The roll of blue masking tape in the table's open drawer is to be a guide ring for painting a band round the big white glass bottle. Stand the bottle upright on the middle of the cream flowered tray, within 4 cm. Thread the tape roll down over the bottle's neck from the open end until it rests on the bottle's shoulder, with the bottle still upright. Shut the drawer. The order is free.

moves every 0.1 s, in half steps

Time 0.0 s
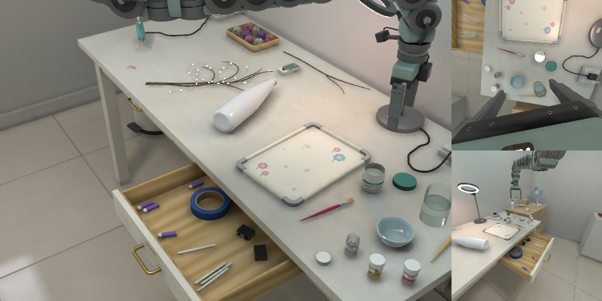C537 R603677519501600499554500584110e548593520

hold
R496504509502502501500
R491512524504508502500
R481526549508514502500
R472540573512522503500
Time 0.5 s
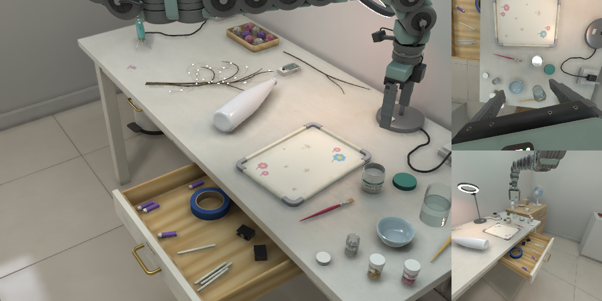C537 R600681526500600503560498580110e547595520

R464550589513528504500
R463552600515532505500
R463554600515532505500
R463552600514534507500
R464552603513536506500e484528532
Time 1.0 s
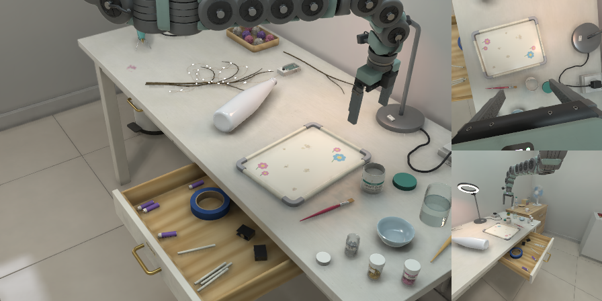C537 R591694551497599515580493559110e542605526

R464552603510536507500e487526540
R461552601509536509500
R461550601509536509500
R460548603507536508500
R457546604505536509500
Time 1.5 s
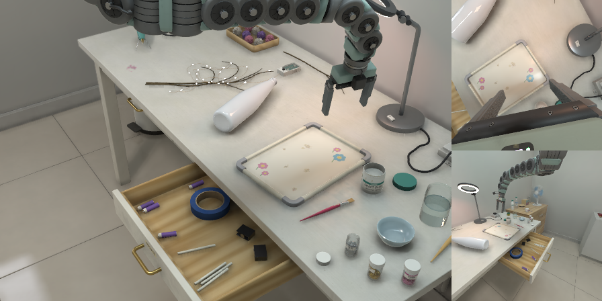C537 R581708578496597523595497530110e539612538

R455546598505536509500
R452544597502536510500
R450540596500536509500
R445538598497536510500
R440538593496534509500
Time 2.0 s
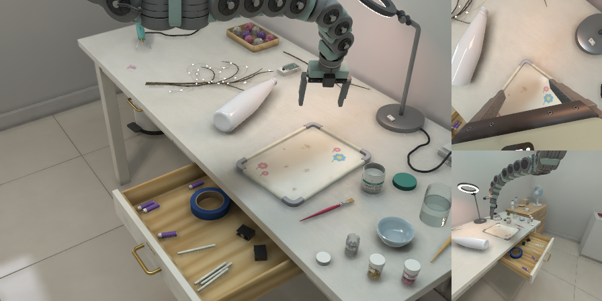C537 R568719603495597524600506497110e535616555

R437532594496534509500
R431530589492534507500
R425528584489532508500
R423520583488530507500
R417518576486528507500
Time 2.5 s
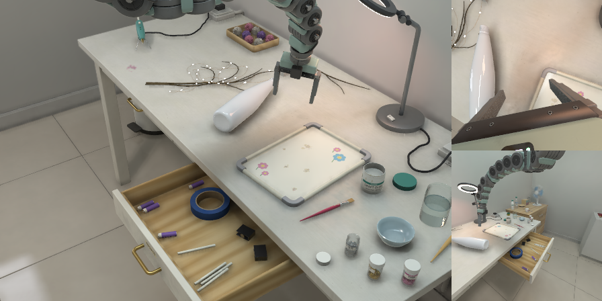C537 R549726625494598517594512468110e528616579

R413512571482526505500
R409508570480524504500
R402504562479522503500
R398500556477520502500
R406494548476518500500
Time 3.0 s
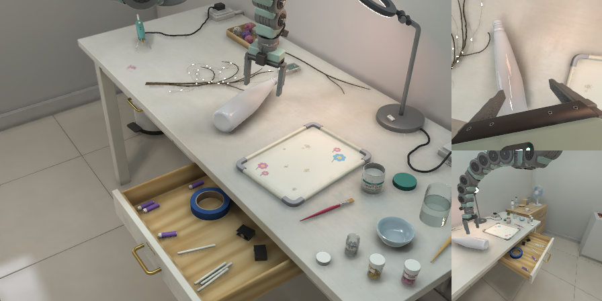C537 R524727642493600501585506448110e512613606

R412494540478514500500
R434504526482508500500
R462520515489504499500
R480524504
R494516499
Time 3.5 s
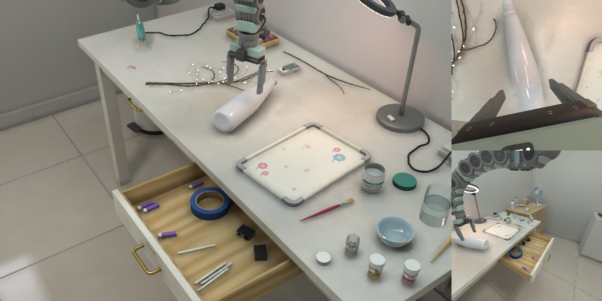C537 R512730647493599490582500443110e501617619

hold
R502500501500500500500
hold
hold
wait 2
Re503510490
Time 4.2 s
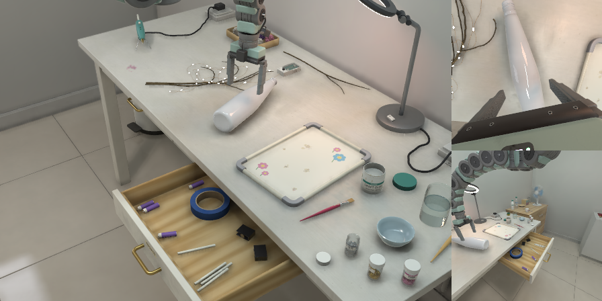C537 R512730647493599490582500443110e501617619

Re502522477
R500502500e502532472
Re495536469
Re494536471
Re491542473
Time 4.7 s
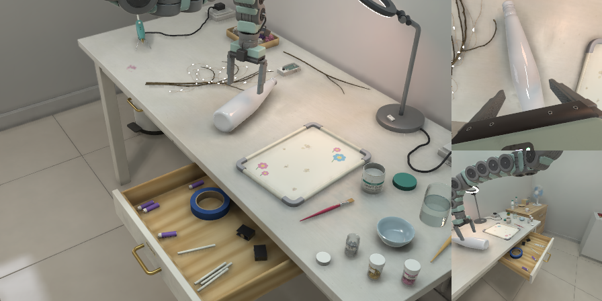C537 R512730647493599490582500443110e501625612

Re484544477
Re480544482
R500500500e475544488
Re468544493
Re465544499
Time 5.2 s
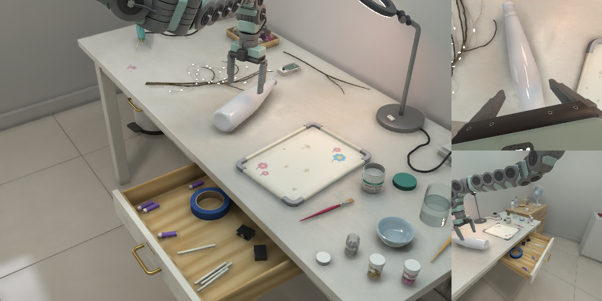C537 R512730647493599490582500443110e495636608

Re464540505
Re466538510
Re469532510
R498504499e473530509
Re480524508
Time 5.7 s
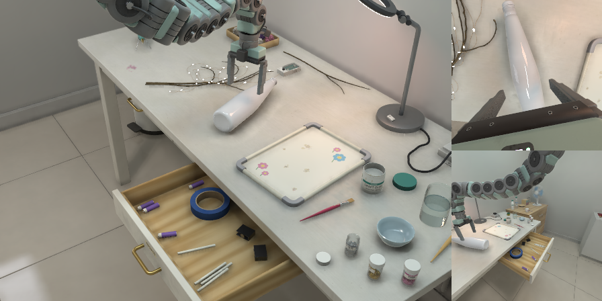C537 R512730647493599490582501443110e487645610

Re485522508
hold
Re489516504
hold
Re492516503
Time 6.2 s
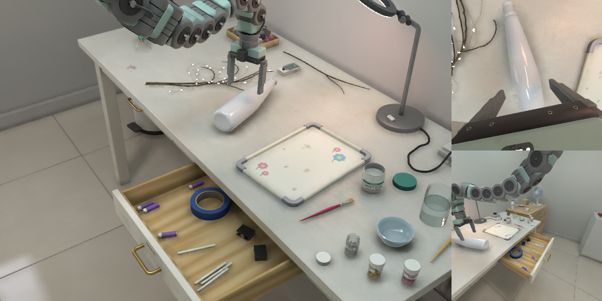C537 R512730647493599490582500443110e485650611

hold
R501498503
hold
hold
hold
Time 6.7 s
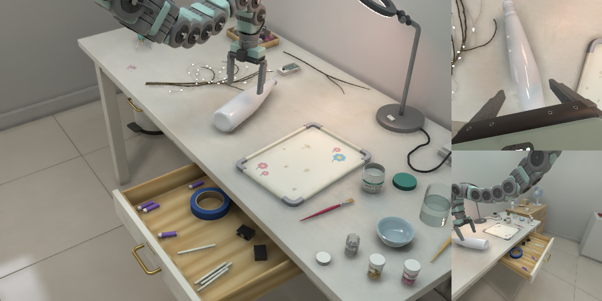C537 R512730647493599490582500443110e485651611

hold
R498518499
R497538496
R496558494
R496568494
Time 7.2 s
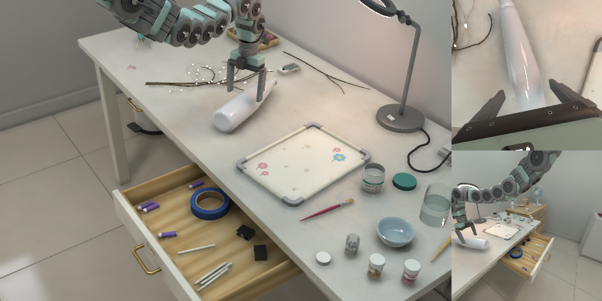C537 R512739646493599490582500443110e485653611

R495568496
R495556496e504518497
R498540499e503514499
R499532502e504508502
R502516501e503502499
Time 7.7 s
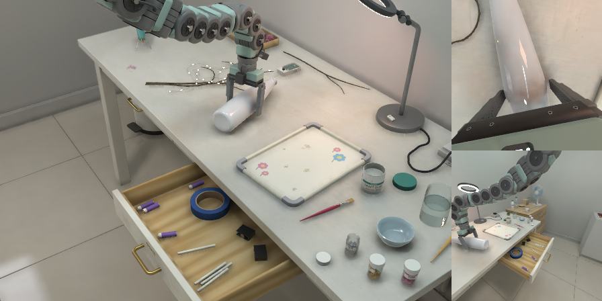C537 R511751645493599490582500443110e488655611

hold
hold
R501502498500502500460
R501502498500502500460
R500500500500500500460
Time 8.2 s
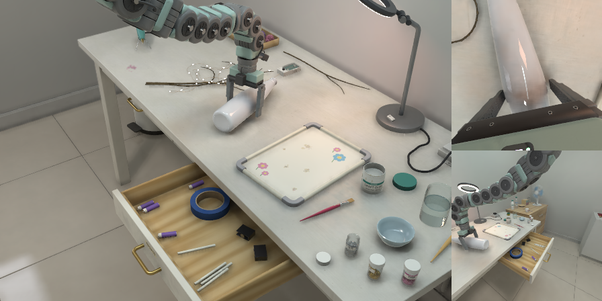C537 R511752645493599490582500443110e488655611

hold
hold
R500500500500500500460
R500500500500500500460
R500500500500500500460
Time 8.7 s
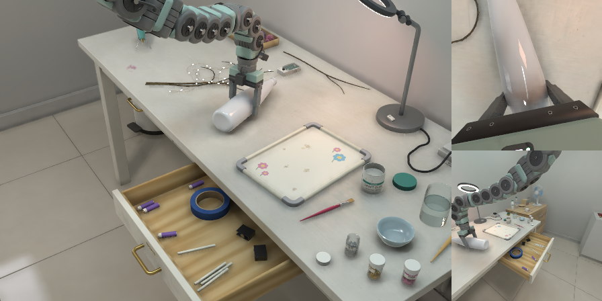C537 R511752645493599490582500443085e488655611

R500498500500500500490
R500482500500500500490
R506462501501500498490
R525444503507502490500
R547432503512506484500
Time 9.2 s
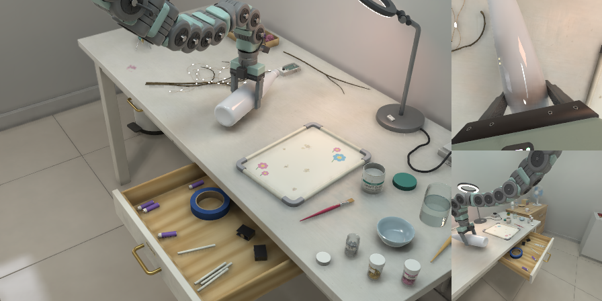C537 R514744645497600493581499442085e484658609

R563432493517510477500
R579434491520512472500e471514464
R578442486521512470500
R576444485522514468500
R573448477522512468500
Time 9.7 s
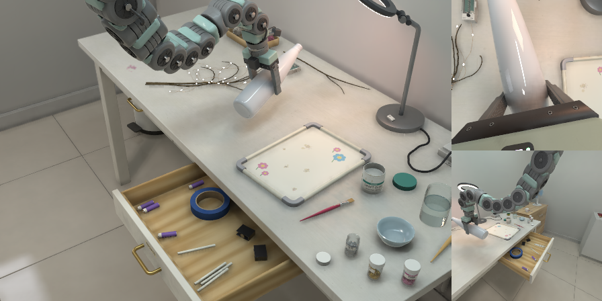C537 R533728642523597512573491432085e476663598

R567452472522512468500
R565454467522512468500
R560456462524512469500
R556460456524512469500
R551464453521512470500
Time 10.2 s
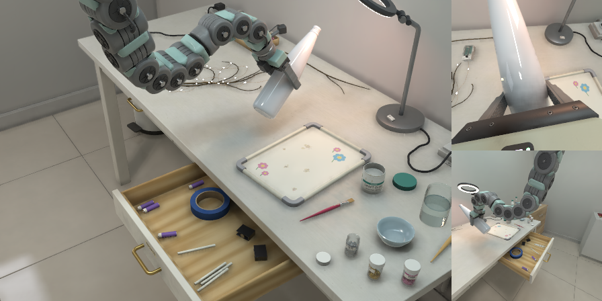C537 R548717632550583527562487423085e469671584

R545466448521512470500
R542470440523512471500
R538474434524512469500
R535476430522514468500
R529482425522514468500
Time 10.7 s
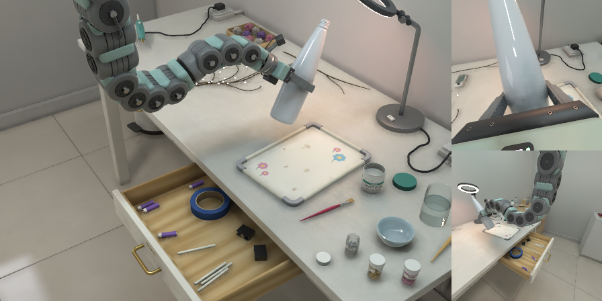C537 R559710616573559534550489414085e459680567

R523486420524512469500
R519488414524512469500
R516492410521512470500
R513496404521512470500
R508502400521512470500
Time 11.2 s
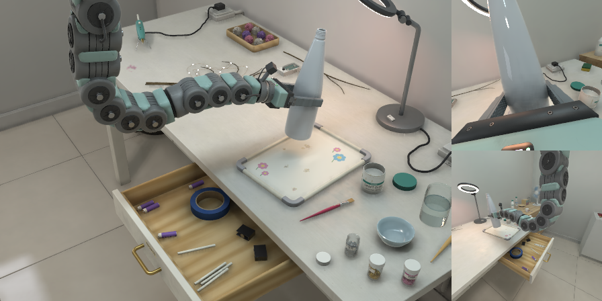C537 R563708593589529535538495408085e447690548

R505510407521512475500
R500520420517510479500
R500532449511506487500
R500534476505504494500
R503522495501502498500
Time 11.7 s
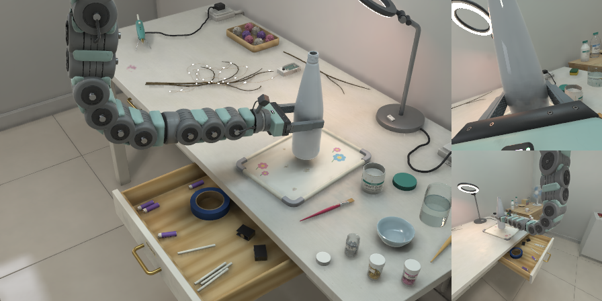C537 R563714578594511532532500405085e442697537

R501510498
hold
hold
R499500502
hold
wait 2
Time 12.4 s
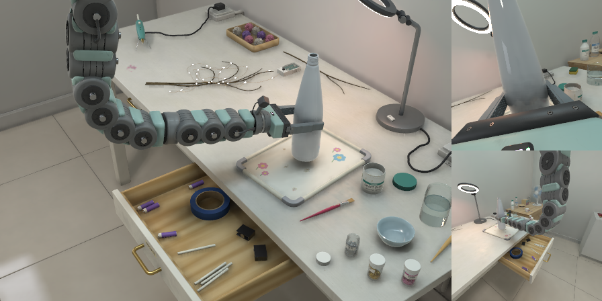C537 R563715578594512532532500405085e441697537

R500510500
R498520499
R498526499
R498522499
R501520498
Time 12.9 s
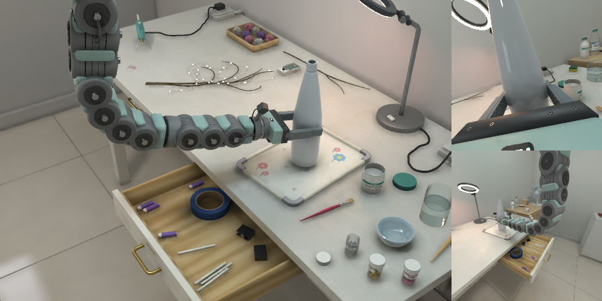C537 R562721578594512532532500405085e442698538

R501518498500500500525
R502512501
hold
hold
hold
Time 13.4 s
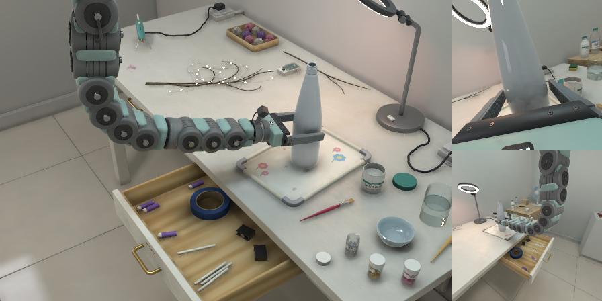C537 R563723578594512532532500405110e442699538

hold
R496498498
R487498496
R471498491
R449500482
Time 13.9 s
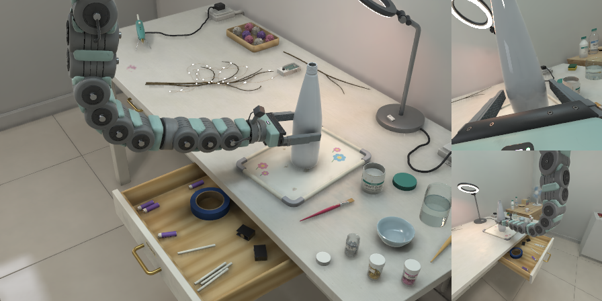C537 R559722577594512532532500405110e440699537

R430500475
R420496473
R422494474
R433496477
R450496483
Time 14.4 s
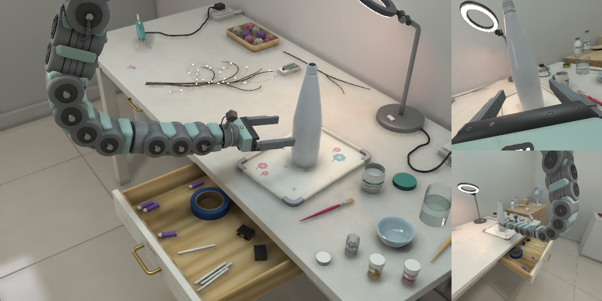C537 R540721570594512532532500405110e421697530

R473498492
hold
hold
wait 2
R500500500
B499499500
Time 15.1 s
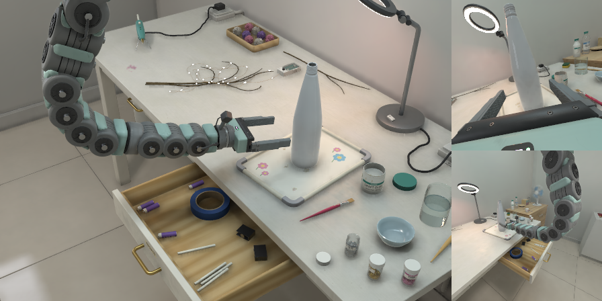C537 R537721570594512532532500405110e418696530

B494493500
B484482500
B474471500
B467464500
B466462500
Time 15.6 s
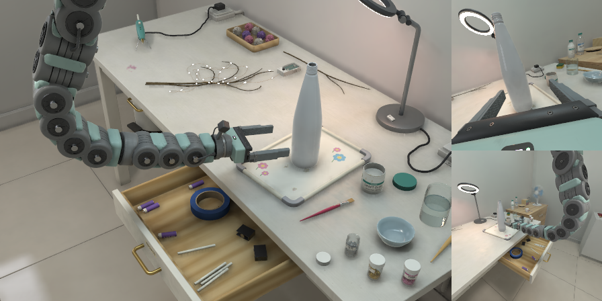C537 R535721555594512532532500405110e415696515

B469466500
B477475500
B489488500
hold
hold
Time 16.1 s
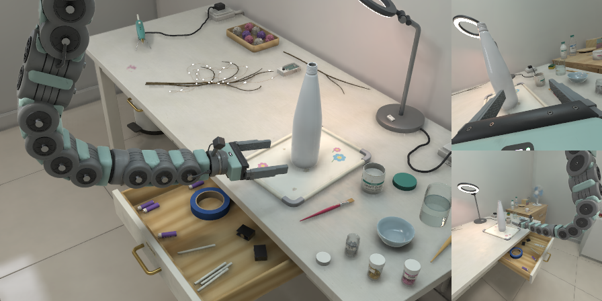C537 R533721540594512532532500405110e413696500

hold
hold
hold
R488508488498498504460
R474520472494494508460
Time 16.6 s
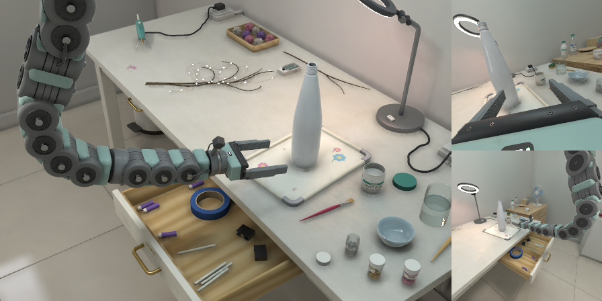C537 R532722539594514533533500406110e413696499

R454534453490490515460
R442542446489488519500
R431550445487486523500
R424560450483484525460
R424564464483482527460
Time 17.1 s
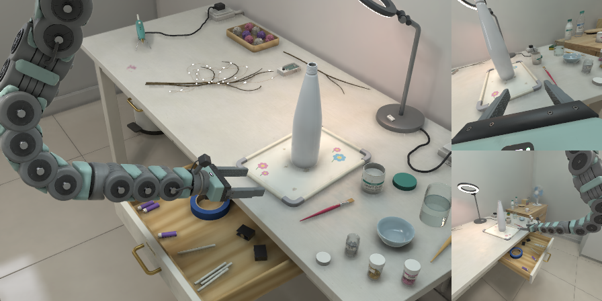C537 R515735526584536541545496411081e407688476

R425564480483482527464
R427564496482482529500
R431562514482482529500
R435562533484482530500
R436562549484480530500
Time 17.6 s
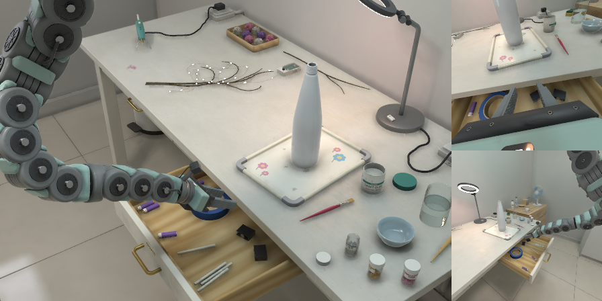C537 R496752528565561545559497420050e410681464

R440560560483482527500
R448554566483484525500
R460542561487486523500
R474528545492490516500
R486514524496494509500
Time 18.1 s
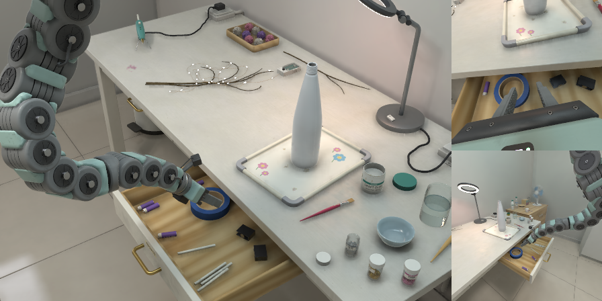C537 R486763542548576544569499427050e417685470

R495506511
hold
hold
hold
hold
hold
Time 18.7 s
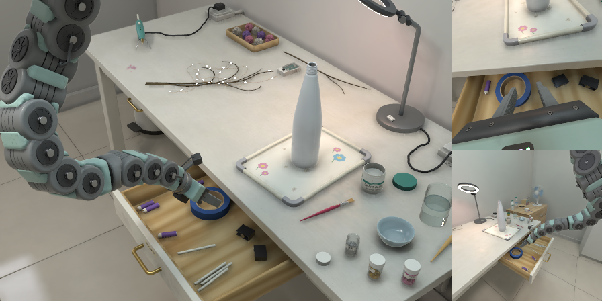C537 R486763543547577544569500428050e418685471

R505514504
R510532511
R516548517
R516558517
R514552518
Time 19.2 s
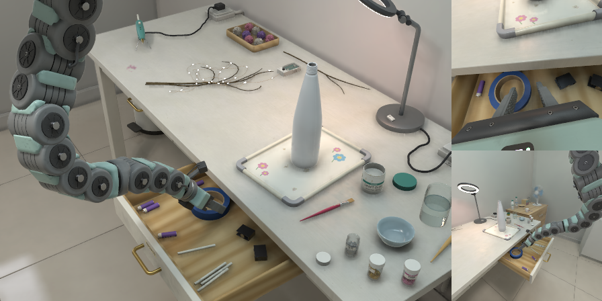C537 R489774546547576545569500428050e421691476

R514540518
R513532515
R514528513
R516522517
R513520511
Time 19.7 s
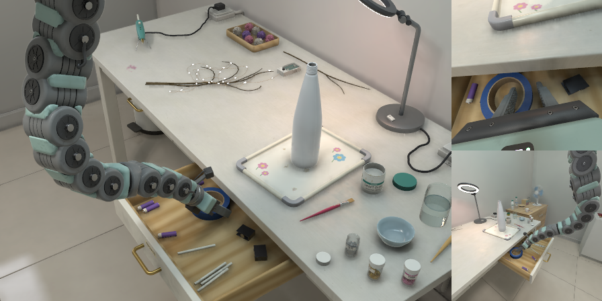C537 R493781550547576545569500428050e426696483

R506512505
hold
hold
R500500500500500500460
R500500500500500500460
R500500500500500500460
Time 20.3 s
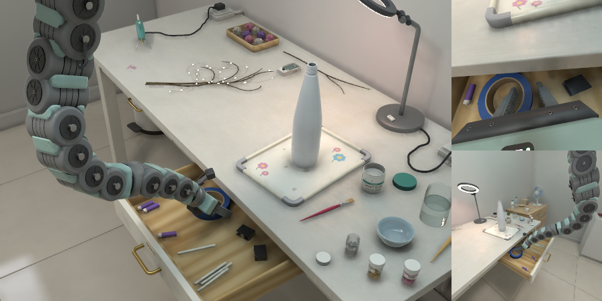C537 R494782551547577544569500428047e427697484

hold
R500500500500500500460
R500500500500500500467
hold
hold
R496492498
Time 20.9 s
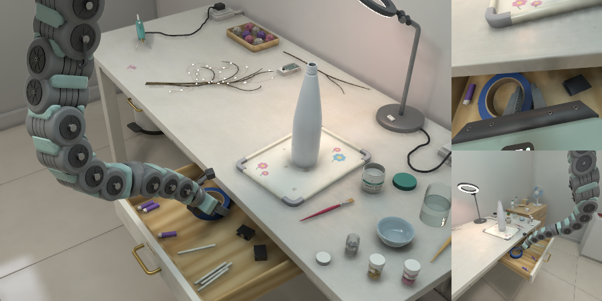C537 R494782551547577544569500428023e427697484

R488476492
R471464482
R450460465
R440454467
R446444483
